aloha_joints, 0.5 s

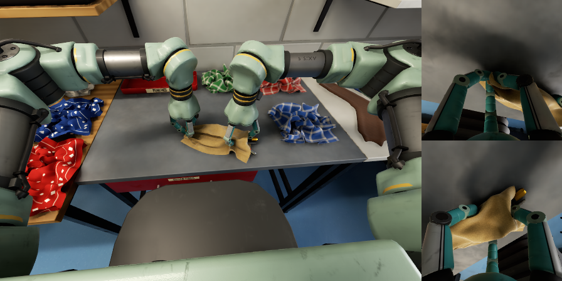R joints 99 33 -94 116 -116 105 34, 429 -120 805, -1 0 -100, -97 -25 0, 47, tips 0 -37 146, 23 11 142, -25 17 144. L joints 99 20 -96 101 -115 104 9, 467 43 802, 0 1 -100, 77 -64 0, 1, tips 0 9 143, 8 -3 144, -5 -6 143. Torso joints 178. Base. Head -5 51. Camera 100 -6 1208, 62 -5 -78, -8 -100 0
[1.732, 0.342, -1.674, 1.765, -2.002, 1.812, 0.148, 0.01, 0.000, 0.009, 0.143, 0.008, -0.003, 0.144, -0.005, -0.006, 0.143, 1.728, 0.579, -1.646, 2.017, -2.025, 1.841, 0.600, 0.33, 0.000, -0.037, 0.146, 0.023, 0.011, 0.142, -0.025, 0.017, 0.144, 0.178, 0.000, 0.000, 0.000, -0.082, 0.897]

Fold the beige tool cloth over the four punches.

[1.733, 0.341, -1.674, 1.762, -2.001, 1.813, 0.146, 0.15, 0.000, -0.012, 0.129, -0.019, 0.011, 0.120, 0.019, 0.011, 0.121, 1.717, 0.579, -1.654, 2.021, -2.034, 1.835, 0.606, 0.05, 0.000, -0.034, 0.145, 0.015, 0.008, 0.137, -0.014, 0.008, 0.136, 0.178, 0.000, 0.000, 0.000, -0.082, 0.897]
